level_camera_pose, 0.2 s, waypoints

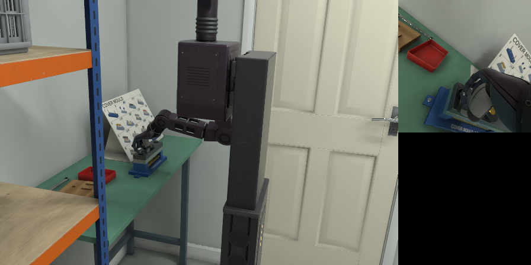R -229 572 1516, -6 100 3, -87 -7 49, 3, tips 13 28 89, 16 50 91, 6 37 53, -9 36 47, -18 35 43. Base. Camera 663, 1 30 96, 100 -4 0
R443643629494600503413493549003t500500500i500500500m500500500r500500500l500500500 B500500500

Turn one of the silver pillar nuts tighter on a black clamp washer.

R443644629494600503413493550007t500497500i500504500l501499501
